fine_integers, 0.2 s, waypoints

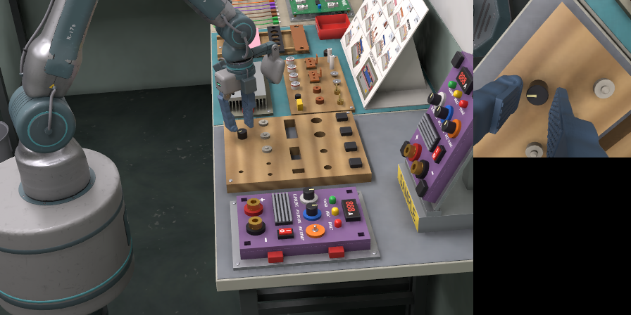R 502 33 861, 4 0 -100, 99 16 4, 31. Base. Camera 1 -1546 1827, 24 81 -54, 94 -33 -7
50203,3308,86133,20110,23734,353,3078,0,0,0

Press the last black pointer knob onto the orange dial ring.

50222,3154,86117,20107,23740,351,3078,1,-4,-2
